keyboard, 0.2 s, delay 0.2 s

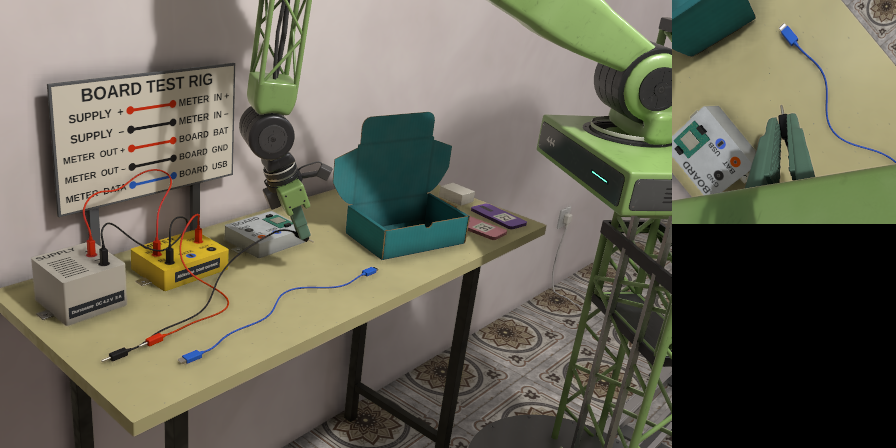R -15 622 1350, 34 93 14, 34 2 -94, 10. Base. Camera 1502, 3 40 92, 100 -8 0

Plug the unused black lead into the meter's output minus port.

> a16 r2 s5 k2 e5 j6 x10
